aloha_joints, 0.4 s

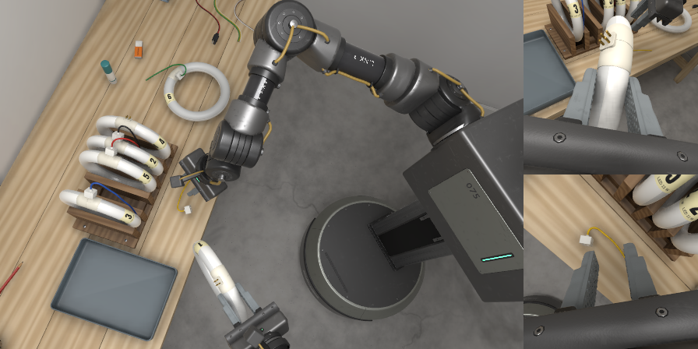R joints 114 42 -122 98 -67 -10 -50, 626 -390 174, 40 -19 -90, 18 -94 28, 28. L joints 84 11 -65 70 -54 11 -118, 646 -105 294, 13 -87 -47, -99 -10 -8, 30. Torso joints 754. Camera 671 -91 1141, -22 -24 -95, -89 46 9
[1.461, 0.186, -1.127, 1.223, -0.943, 0.193, -2.057, 0.27, 1.989, 0.726, -2.130, 1.704, -1.174, -0.177, -0.872, 0.25, 0.754]

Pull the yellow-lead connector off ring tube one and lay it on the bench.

[1.473, 0.168, -1.159, 1.194, -0.930, 0.244, -2.152, 0.00, 2.149, 0.984, -2.042, 1.972, -1.037, -0.184, -1.329, 0.39, 0.754]
